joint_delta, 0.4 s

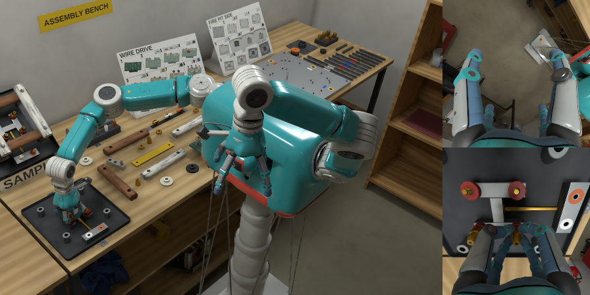R joints 71 56 -83 69 -87 71 161, 545 -377 49, -1 0 -100, 70 71 -1, 14, tips 0 -13 123, 13 0 123, 0 14 123, -14 0 122. L joints 140 53 -102 59 -47 116 -54, 434 236 576, 0 0 -100, 0 -100 0, 126, tips 0 73 123, 73 0 123, 0 -73 123, -73 0 123. Torso joints 517. Base. Camera 1040 700 1240, -59 -52 -62, -69 72 6

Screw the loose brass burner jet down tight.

R501502499505497498508508t500495499i505500500m500505500r495500500 B500500500
